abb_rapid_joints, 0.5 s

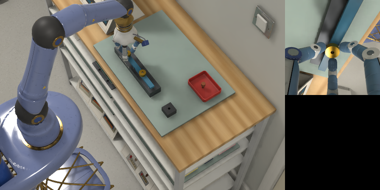R joints 7 17 14 104 -6 60 -158, 487 29 942, -1 -2 -100, -98 22 0, 29, tips 0 -22 147, 19 11 147, -20 12 147. Torso joints 455. Base. Camera -114 -894 2412, 31 42 -85, 79 -62 -3
MoveAbsJ [7.3,17.4,14.2,103.8,-5.8,59.9,-158.3], vmax, fine, tool0;
g_MoveTo 29.0;
Set_thumb [0.0,-22.0,146.8];
Set_index [19.4,11.4,146.7];
Set_middle [-19.8,11.8,146.6];
Set_torso [455.4];
Set_base [0.0,0.0,0.0];

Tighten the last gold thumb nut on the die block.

MoveAbsJ [24.9,20.0,35.9,103.9,-14.1,60.9,-173.0], vmax, fine, tool0;
g_MoveTo 6.8;
Set_thumb [0.0,-10.3,142.3];
Set_index [5.5,3.0,140.7];
Set_middle [-6.8,4.0,140.6];
Set_base [0.1,-0.1,0.0];
